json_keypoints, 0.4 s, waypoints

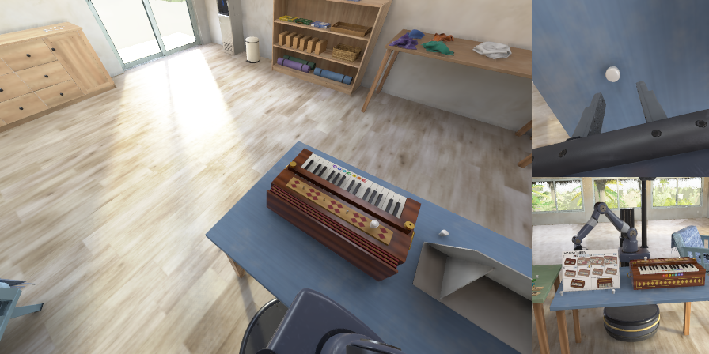R 266 -460 84, -1 0 -100, 100 0 -1, 44. Base. Camera 1 198 775, 50 38 -78, 61 -79 0
{"arm": {"points": [266.9, -460.7, 203.9, 234.0, -460.1, 84.1, 298.4, -460.2, 83.7]}, "base": [0.0, 0.0, 0.000]}

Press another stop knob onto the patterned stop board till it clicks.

{"arm": {"points": [265.8, -461.7, 200.3, 233.6, -461.5, 80.3, 298.0, -462.1, 80.3]}, "base": [0.0, 0.1, -0.001]}
